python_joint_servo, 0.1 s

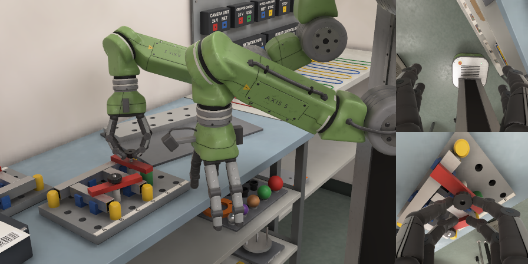R joints 16 -19 72 55 140 139 -56, 478 -253 103, 4 22 -98, -99 15 0, 27, tips 18 -20 147, 18 23 147, -18 14 145, -18 -14 145. L joints -17 -47 87 75 112 157 -141, 373 109 154, 0 0 -100, 0 -100 0, 126, tips 18 74 147, 18 -74 147, -18 -74 147, -18 74 147. Torso joints 788. Base. Camera 603 868 606, -24 -90 -38, -96 26 -2
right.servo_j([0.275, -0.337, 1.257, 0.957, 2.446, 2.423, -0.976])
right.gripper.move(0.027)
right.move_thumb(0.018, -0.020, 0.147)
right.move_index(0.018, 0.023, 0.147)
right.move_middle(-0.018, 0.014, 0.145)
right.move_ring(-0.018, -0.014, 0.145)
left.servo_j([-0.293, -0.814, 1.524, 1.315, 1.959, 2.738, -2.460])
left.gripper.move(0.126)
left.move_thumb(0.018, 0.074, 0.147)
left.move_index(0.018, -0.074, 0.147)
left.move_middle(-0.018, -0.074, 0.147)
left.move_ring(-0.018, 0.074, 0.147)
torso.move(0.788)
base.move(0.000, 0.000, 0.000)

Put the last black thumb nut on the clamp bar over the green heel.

right.servo_j([0.276, -0.332, 1.229, 0.964, 2.464, 2.397, -0.962])
right.gripper.move(0.012)
right.move_thumb(0.018, -0.016, 0.146)
right.move_index(0.018, 0.017, 0.145)
right.move_ring(-0.018, -0.013, 0.145)
